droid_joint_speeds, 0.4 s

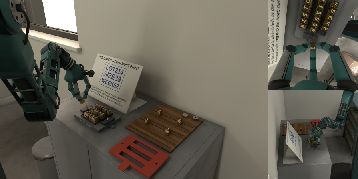R joints -64 18 107 -41 -101 -140, 331 315 984, 7 -11 -99, -100 -7 -7, 13, tips 0 -17 153, 14 8 153, -10 6 151. Torso joints 764. Base. Camera 89 -520 1426, 49 76 -43, 84 -54 0

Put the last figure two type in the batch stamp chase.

[-0.06, -0.22, 0.17, -0.38, -0.22, 0.48, 1.00, 0.000, 0.000, 0.000, 0.000, 0.000, 0.000, 0.000, 0.000, 0.000, 0.000, 0.000, 0.000, 0.000]
